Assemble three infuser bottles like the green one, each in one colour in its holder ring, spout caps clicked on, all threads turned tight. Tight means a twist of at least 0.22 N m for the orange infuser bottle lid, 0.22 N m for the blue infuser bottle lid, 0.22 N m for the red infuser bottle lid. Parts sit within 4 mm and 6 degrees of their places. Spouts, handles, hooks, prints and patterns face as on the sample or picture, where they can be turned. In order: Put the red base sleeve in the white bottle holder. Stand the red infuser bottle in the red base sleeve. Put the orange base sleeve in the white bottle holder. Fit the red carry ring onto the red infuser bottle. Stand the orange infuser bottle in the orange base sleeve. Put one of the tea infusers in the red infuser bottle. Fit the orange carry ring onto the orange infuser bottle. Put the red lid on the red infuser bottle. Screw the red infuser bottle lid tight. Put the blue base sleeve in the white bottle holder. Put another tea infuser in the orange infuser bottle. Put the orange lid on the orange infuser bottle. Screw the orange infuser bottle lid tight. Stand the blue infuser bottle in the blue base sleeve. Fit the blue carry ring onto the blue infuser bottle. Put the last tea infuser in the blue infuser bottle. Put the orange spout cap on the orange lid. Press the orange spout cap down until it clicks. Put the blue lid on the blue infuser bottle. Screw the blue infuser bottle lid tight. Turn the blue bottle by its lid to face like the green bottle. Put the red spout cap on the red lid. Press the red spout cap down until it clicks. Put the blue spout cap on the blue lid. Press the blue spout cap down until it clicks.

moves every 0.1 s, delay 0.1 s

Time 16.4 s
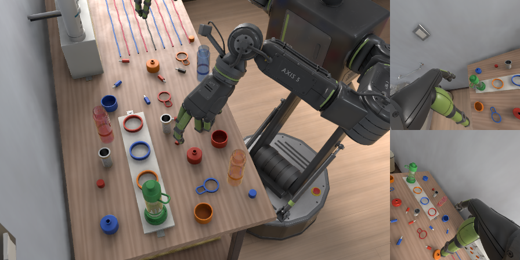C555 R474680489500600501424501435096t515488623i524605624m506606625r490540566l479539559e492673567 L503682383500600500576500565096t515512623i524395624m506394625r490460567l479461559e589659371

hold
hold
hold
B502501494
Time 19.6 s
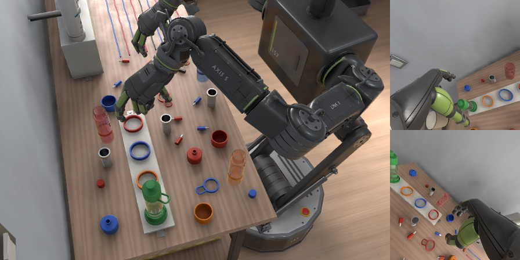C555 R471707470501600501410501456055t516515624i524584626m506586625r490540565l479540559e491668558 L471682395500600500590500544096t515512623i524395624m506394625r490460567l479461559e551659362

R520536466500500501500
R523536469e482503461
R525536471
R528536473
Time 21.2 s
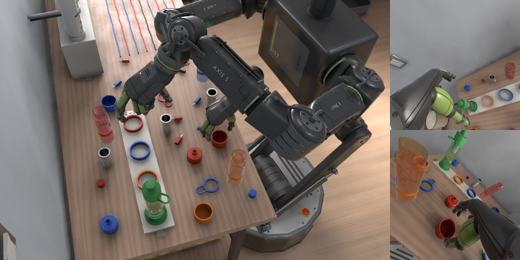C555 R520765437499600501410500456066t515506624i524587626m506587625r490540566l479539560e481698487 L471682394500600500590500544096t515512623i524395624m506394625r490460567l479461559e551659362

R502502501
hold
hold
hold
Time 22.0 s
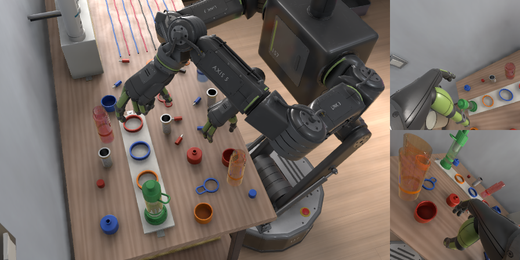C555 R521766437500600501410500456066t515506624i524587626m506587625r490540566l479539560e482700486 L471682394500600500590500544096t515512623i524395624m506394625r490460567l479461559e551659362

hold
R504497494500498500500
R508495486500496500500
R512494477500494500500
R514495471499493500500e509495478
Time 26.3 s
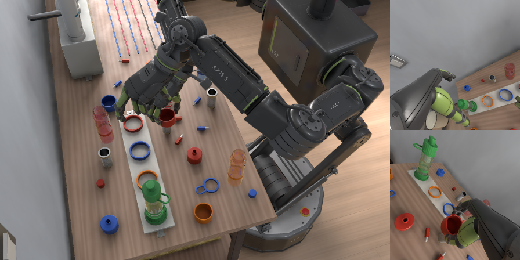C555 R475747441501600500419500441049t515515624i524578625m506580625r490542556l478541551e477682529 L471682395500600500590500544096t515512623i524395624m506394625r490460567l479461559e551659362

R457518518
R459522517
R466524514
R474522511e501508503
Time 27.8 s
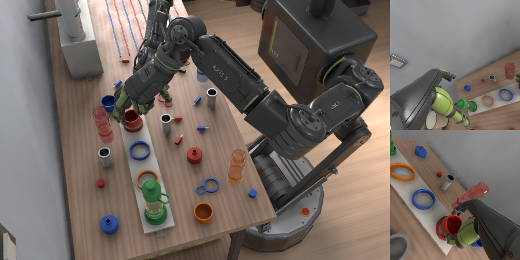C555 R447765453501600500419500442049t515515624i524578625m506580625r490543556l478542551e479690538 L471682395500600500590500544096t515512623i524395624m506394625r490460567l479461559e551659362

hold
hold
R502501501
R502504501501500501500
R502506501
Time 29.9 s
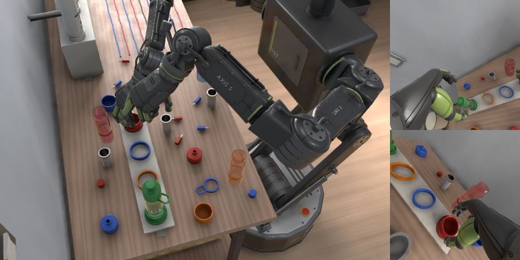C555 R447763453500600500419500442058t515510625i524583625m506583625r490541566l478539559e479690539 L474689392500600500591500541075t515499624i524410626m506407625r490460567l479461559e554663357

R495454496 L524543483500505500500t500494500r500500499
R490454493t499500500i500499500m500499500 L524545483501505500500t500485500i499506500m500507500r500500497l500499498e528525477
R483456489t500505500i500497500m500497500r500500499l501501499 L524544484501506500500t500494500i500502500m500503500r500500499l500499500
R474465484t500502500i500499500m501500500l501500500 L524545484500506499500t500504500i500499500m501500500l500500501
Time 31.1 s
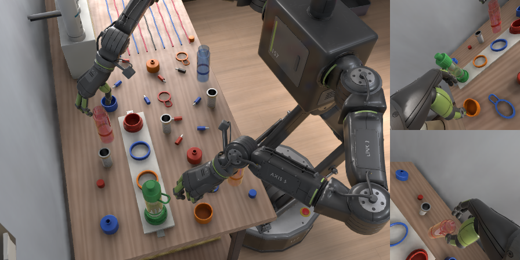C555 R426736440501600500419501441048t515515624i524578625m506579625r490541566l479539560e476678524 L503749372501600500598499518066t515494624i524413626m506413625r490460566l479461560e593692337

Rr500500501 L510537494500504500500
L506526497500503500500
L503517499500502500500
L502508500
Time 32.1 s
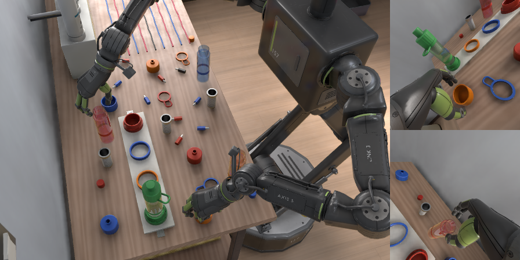C555 R426736440501600500419501441048t515515624i524578625m506579625r490540566l479539559e476678524 L508768368501600500599499511066t515494624i524413626m506413625r490460566l479461560e598699337

R500499502 L499498502
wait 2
L501499501
hold
R501501501
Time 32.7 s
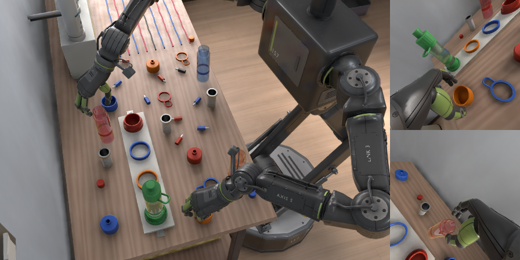C555 R426736440501600500419501441048t515515624i524578625m506579625r490540566l479539559e476678524 L508768369501600500599499511066t515494624i524413626m506413625r490460566l479461560e597699337

R501506501
R501511501t500503500i500498500m500498500r500500499
R500513501t500509499i499496500m500496499r500500498l500500499
R500511501t500505500i500495500m500495500r500499500l501500500
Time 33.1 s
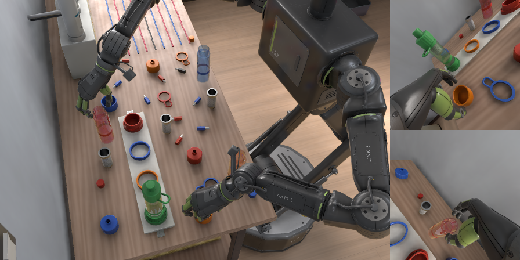C555 R426740440501600500419501441046t515517624i524578625m506578625r490540566l479539559e476679524 L508768369501600500599499511066t515494624i524413626m506413625r490460566l479461560e597699337

R501508500t500504500i500495500m500495500r500500501
R501504500t500503500i500495500m500496500r500500501l500500501
Ri500495500m500495500
R501500501t500499500i500495500m500498500
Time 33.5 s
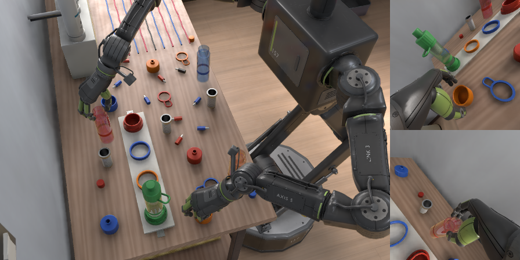C555 R426743440501600500419501441035t515522624i524571625m506572625r490540566l479539559e476681524 L508768369501600500599499511066t515494624i524413626m506413625r490460566l479461560e597699337

Rt499500500i500499500m501500500
Rt500507499i500498499m500498499r500500499l501500499
Rt501515497i499496499m500495498r500500497l501500497
Rt502518496i499493499m499492498
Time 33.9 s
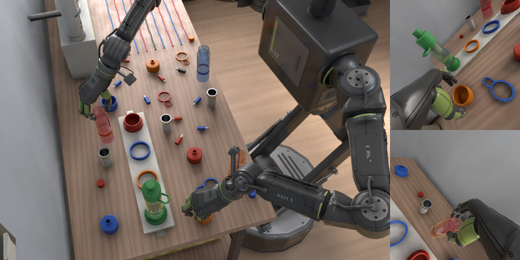C555 R426743440501600500419501441033t515522624i524570625m506571625r490540566l479539559e476681524 L508768369501600500599499511066t515494624i524413626m506413625r490460566l479461560e597699337

Ri499493499r500500497l501500497
R501498501t502520495i499489498m500489497r500500497l501500497
R501492501t503531489i498484495m500484494r500500497
R501484501t503533488i498483495m500483494r500500497l500500498
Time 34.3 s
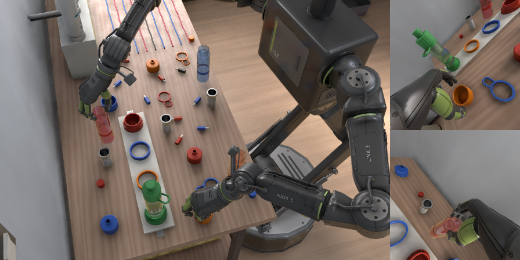C555 R426743440501600500419501441031t515524624i524569626m506571625r490540562l479539555e476681524 L508768369501600500599499511066t515494624i524413626m506413625r490460566l479461560e597699337

R503474502t503535487i498482494m500483493r500500497l500500498
R507467505l500501498
R516468510r500501498e504483513
R525473515t504535487l500501499e506484520
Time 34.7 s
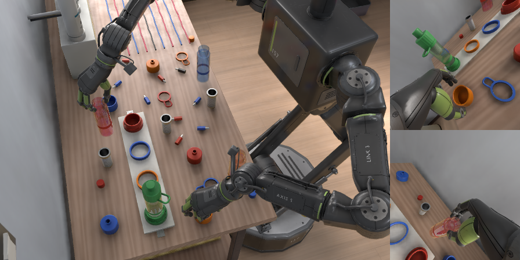C555 R428732441501600500419500441030t515524624i525568625m507570625r491540559l479540553e477677526 L508768369501600500599499511066t515494624i524413626m506413625r490460566l479461560e597699337

R531484520e508490527
R534495522t505535487m499483494r499501498l500501499
R531504519
R525509515
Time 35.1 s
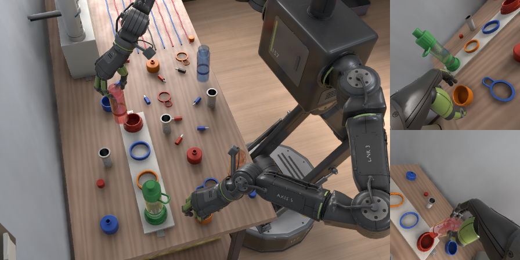C555 R441726450500600500419500441030t515524624i525568625m507570625r490541557l479541552e480673537 L508768369501600500599499511066t515494624i524413626m506413625r490460566l479461560e597699337

R516511510
R509509505r500502499l500501499
R504505502
hold
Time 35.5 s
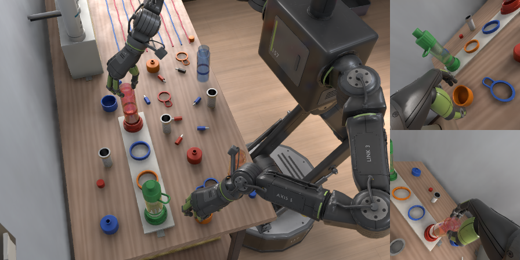C555 R447731453500600500419500441030t515524624i525568625m506570625r490542556l478542551e482675543 L508768369501600500599499511066t515494624i524413626m506413625r490460566l479461560e597699337

R501499500
hold
hold
Rt506535487i496483495
R501499501
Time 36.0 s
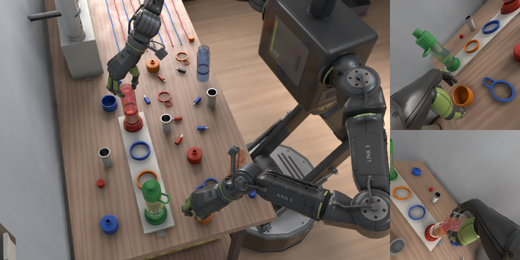C555 R447731453500600500419500441030t515524624i525568625m506570625r490543556l478542550e482675543 L508768369501600500599499511066t515494624i524413626m506413625r490460566l479461560e597699337

R500501501
R500503501501500500500
R501504500
R501506500
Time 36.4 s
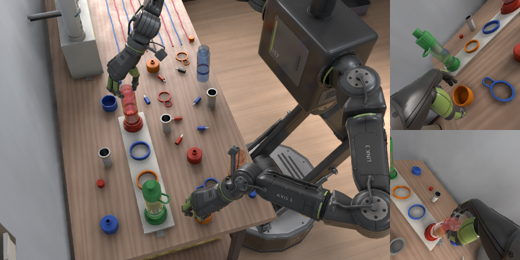C555 R447732453501600501419501441030t518524624i523569625m506569625r490543556l478542550e482675543 L508768369501600500599499511066t515494624i524413626m506413625r490460566l479461560e597699337

R501509501t501535486
R501512501
R501517502e499504499
R500520502
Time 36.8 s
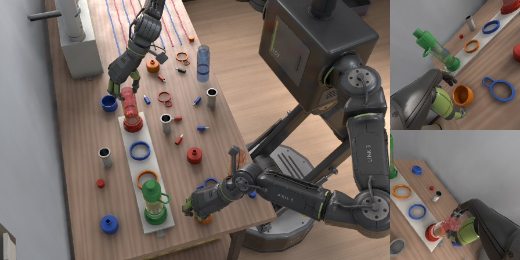C555 R447735453500600500419500441030t518525624i523569625m506570625r490543556l478542550e481677542 L508768369501600500599499511066t515494624i524413626m506413625r490460566l479461560e597699337

R501518502
R502517502
R502515502
R502517502
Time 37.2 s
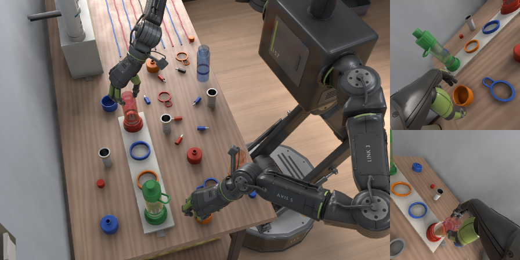C555 R447740453499600500419499441030t517524624i523569625m506570625r490543556l478542550e481678542 L508768369501600500599499511066t515494624i524413626m506413625r490460566l479461560e597699337

R501520502
hold
R502520503
hold
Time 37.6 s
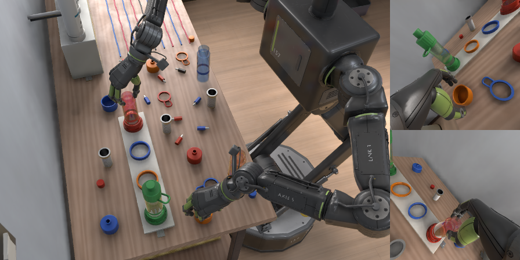C555 R447740453499600499419498441030t516524624i523568625m506569624r490543556l478542550e481679541 L508767369501600500599499511066t515494624i524413626m506413625r490460566l479461560e597699337

hold
hold
hold
hold
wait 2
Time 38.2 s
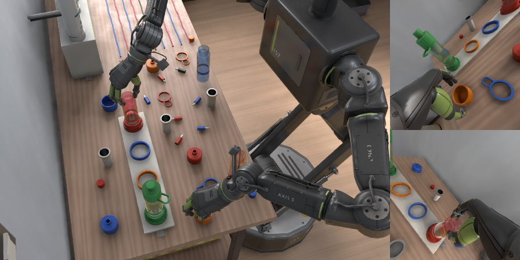C555 R447740453498600499419498441030t516524624i523568625m506569624r490543556l478542550e481679541 L508767369501600500599499511066t515494624i524413626m506413625r490460566l479461560e597699337

R502515504
R502510504
R501505503
R502502503t502527491i499487496m500488496
R502501503t500510498i500496499m500496499
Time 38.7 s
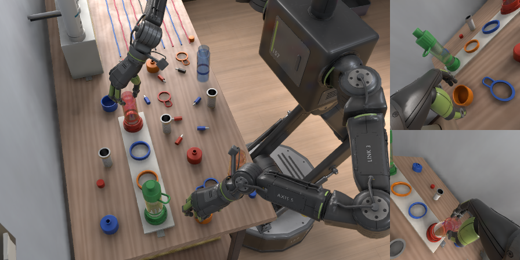C555 R447740453500600500419500441030t516524624i523568625m506569624r490543556l478542550e481679542 L508768368501600500599499511066t515494624i524413626m506413625r490460566l479461560e597699337

R502500502t500499500i500501500m500501500
R502500502t500497500i499503500m500503500
Rt500495500i499505500m500504500
R501499502t500493500i499509500m500508500r500498504l500498504
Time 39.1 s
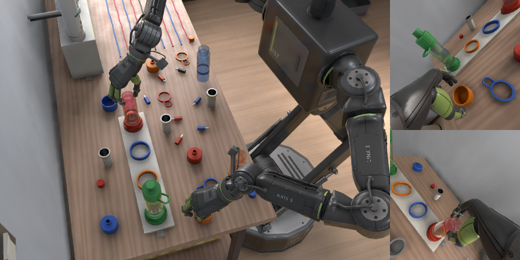C555 R447740453500600500419500441034t516521624i524570625m506571624r490543556l478542550e481679542 L508768369501600500599499511066t515494624i524413626m506413625r490460566l479461560e597699337

Ri500507500m500508500r500499504l500499503
Rt499497500i500504500m500503500r500498507l501498506
Rt499500500l501499503
Rr500500504l500500502 L501500501
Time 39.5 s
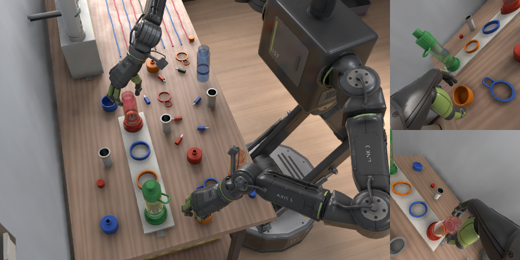C555 R447740453501600501419501441048t515515624i523578625m506579625r490541560l478540554e481679542 L508768369501600500599499511066t515494624i524413626m506413625r490460566l479461560e597699337

Rt500501500r500500502l500500502 L500504501
Rr500500502 L499507501500500501500t500499500i500499500
Rm500500501 L499510501t500494500i500502500m500503500l500500499
Rr500500502l500500502 L500510501t500495500i500504500m500505500l501500500
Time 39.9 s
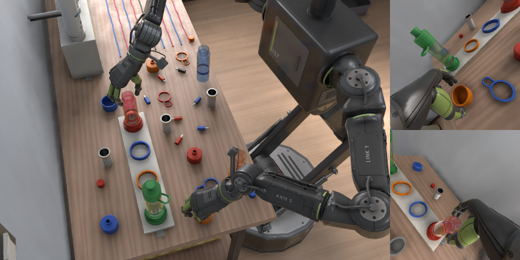C555 R447740453501600501419501441047t515516624i523578625m506578625r490541564l478540558e481679542 L508769369501600500599499511066t515493624i524413626m506413625r490460566l479461560e597700337

L501507501t500495500
L501504501t500496500i500504500m500505500
L500502501t500496500i500504500m500505500
L500501500t500496500i500505500m500505500
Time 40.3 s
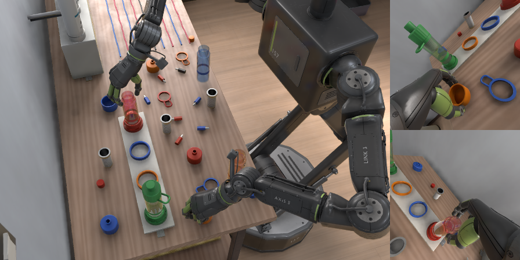C555 R447740453501600501419501441047t515516624i523578625m506578625r490541566l478540559e481679542 L507773369501600500599499511055t515488624i524417626m506418625r490460566l479461560e597702338

Lt500501500i500505500m500505500
Lt500498500i500501500m500501500
Lt500490499i500503499m500503499r500500498l500500498
Lt501482497i499505499m500505498r500500497
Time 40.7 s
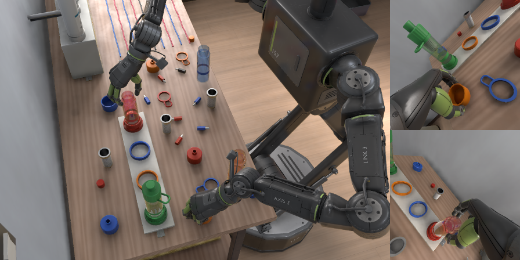C555 R447740453501600501419501441047t515516624i523578625m506578625r490541566l478540559e481679542 L507774369501600500599499511052t515488625i524420626m506422626r490460566l479461560e596702338

R501498500 L501498501t501481497i499507499m500507498l500500497
R501491501500502500500 L500491502t501482497i499510499m500510498r500500497l501500497
R502482502500504500500e501490500 L499483504r500500497
R506477507500507500500e503487504 L496481514500502500500l501499498
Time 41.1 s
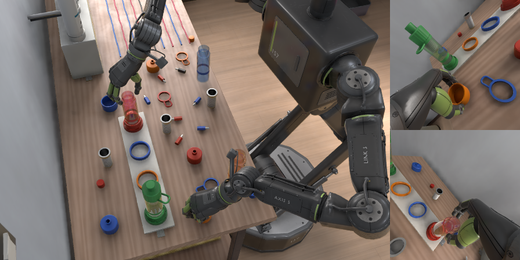C555 R447737453501600501418501443047t515516624i523578625m506578625r490541566l478540559e481678542 L507771369501600500599499511049t515485624i524420625m506421625r490460562l479461556e596702338

R511477514500510500500t500494500i501506500m500506500 L491482526500503500500r500500497l500500498
R518490524500513500500t500493500m500507500 L483485534500503500500e470499504
R524505532500515500500t500494500l501499500 L477488537500504500500r500499497l500500498
R526516535500516500500 L472491536499504500500
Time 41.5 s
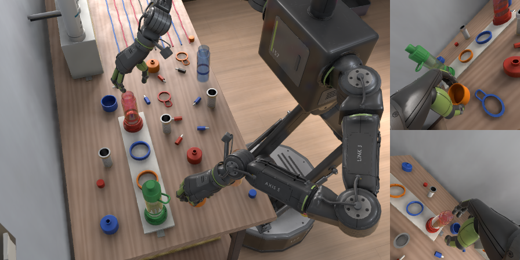C555 R453731461500600501410501457057t515511624i524583625m506583626r490541566l478540559e483674546 L501765380501600500600499507049t515485624i524420625m506422625r490460559l479461554e589700338

R525521534500517500500 L468493533500504500500
R524525532500517500500 L463495527500504500500r500499498l500499499
R523528529500516499500e506511512 L460497521500504500500
R521533525500516499500e503513507 L458499515500504501500
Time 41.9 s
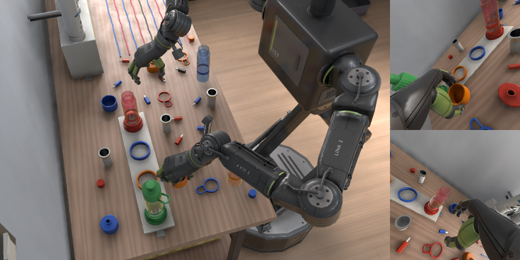C555 R463741476500600500402500482060t515509624i524584625m506585625r490541566l479539559e487679555 L486762393501600499600499501049t515485624i524420625m506422625r490459557l479460552e571702344

R518536522500516500500e499516501 L458501509500503501500r499499499l500499499e467499520
R515540518500516500500e495518495 L463503504500503501500
R511540513500516500500e493518488 L469504500500503501500
R508538508500515500500 L480508498
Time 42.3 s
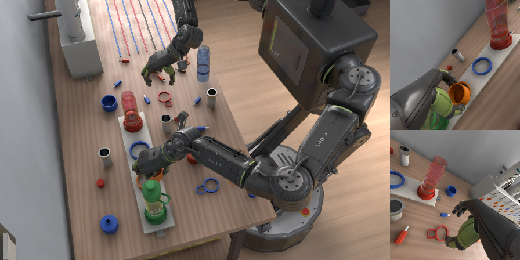C555 R470758485500600500400500507060t515509624i524584625m506585625r490541566l479539559e488686557 L468763397501600499600499495049t515485624i524420625m506422625r490458556l478459551e556702353

R505532504500512500500 L489508497500501501500
R503523501500509500500 L496503498
R502515500500506500500
R502507500
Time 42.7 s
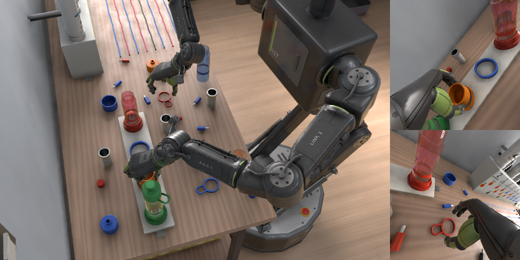C555 R472771487500600499403501523060t515509624i524584625m506585625r490541566l479539559e485694551 L463766396500600499600499494049t515485624i524420625m506422625r490458556l478458551e552704357

hold
hold
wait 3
R501499499 L502500499
R501499498
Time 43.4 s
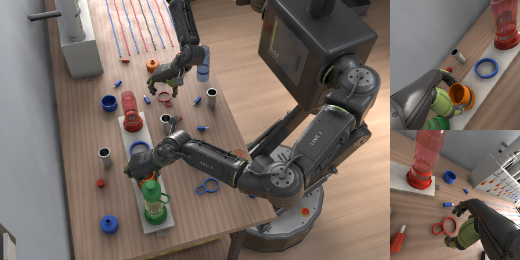C555 R472773487501600499403501524060t515509624i524584625m506585625r490541566l479539559e484695550 L463766396500600499600500494049t515485624i524420625m506422625r490458556l478458551e552704357

L502499499
hold
R501498500
hold
L502500500
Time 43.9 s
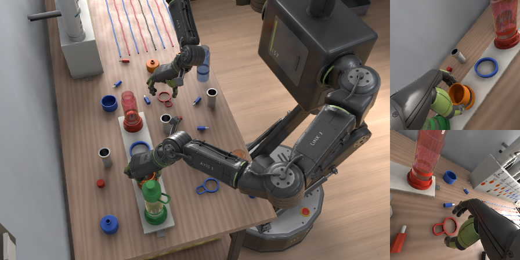C555 R472772486501600499403501524060t515509624i524584625m506585625r490541566l479539559e484695550 L463767396500600499600500494049t515485624i524420625m506422625r490458556l478458551e552704356

R501499500 L502503500
L502505499
L502506500
L502507500
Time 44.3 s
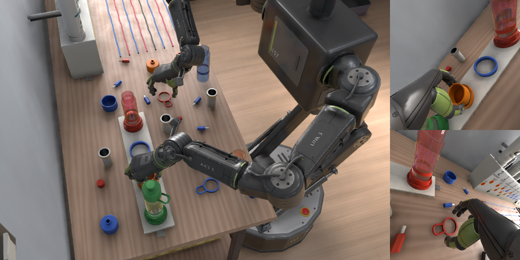C555 R472772486501600499403501524060t515509624i524584625m506585625r490541566l479539559e484695550 L464768396500600499600500494049t515485624i524420625m506422625r490458556l478458551e553704356

L501508500t501487498i499507499m500507498r500499500
L501505499t500496500i500502500m500502500r500499500
L501502500t500501500i500499500m500499500r500501500
Lt500503500i500497500m500497500r500501500
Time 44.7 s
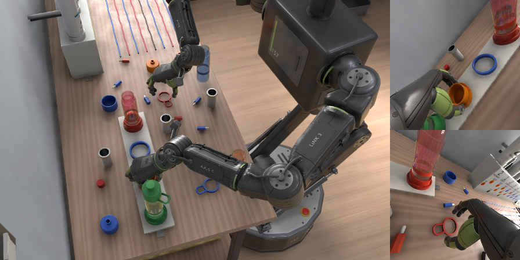C555 R472772486501600499403501524060t515509624i524584625m506585625r490541566l479539559e484695550 L464771396500600499600500494051t515487624i524420625m506421625r490457556l478458551e553706357

Lt500504500i500495500m500495500
Lt500507500i500493500m500492500r500501504l500501504
Lt500505500i500496500m500492500r500501503l500501503
Lr500501507l501502506
Rt500502500i500499500 Lm500499500l501500503
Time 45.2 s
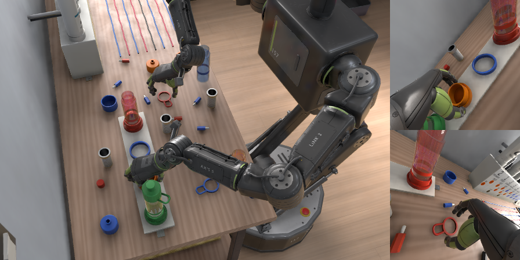C555 R472772486501600499403501524060t515509624i524584625m506585625r490541566l479539559e484695550 L464772396500600499600500494064t515493624i524413625m506414625r490459559l478459554e553706357

R501502500t501507500i499497500m500497499r500500499 Lm500501500l500500503
R501505500t500503500i500498500m500497500r500499500 Lr500500502l500500502
R501506500t500507500i500496501m500497500r500500499 Lr500500502
R501506500t500499500i500500501r500499500 Lr500500502
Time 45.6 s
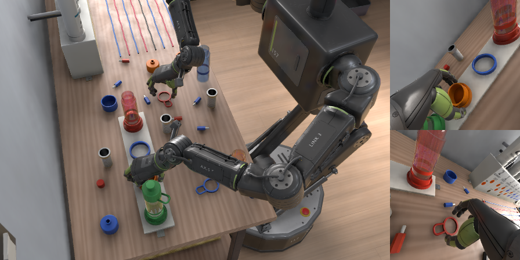C555 R472774486501600499403501524053t515514624i524582625m506583625r490540566l479539559e484696550 L464772396500600499600500494065t515493624i524413625m506413625r490460564l478460558e553706357

R501504500t500498500 Ll501500501
R501503500i500501500e498498496
R502502500501500500500e498499497
Ri500501499m501500500r500501500e499501498 Ll500501501
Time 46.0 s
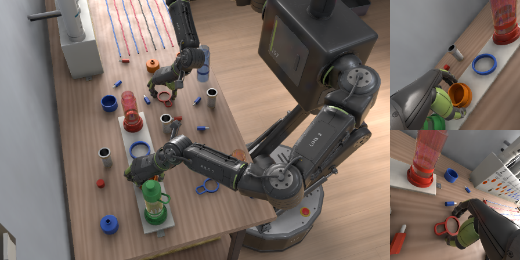C555 R471776486500600499403500524053t515513624i524580626m506581625r490540566l479539559e484696549 L464771396500600499600500494065t515493624i524413625m506413625r490460566l479460559e553706357

hold
L501499500
hold
R501501500
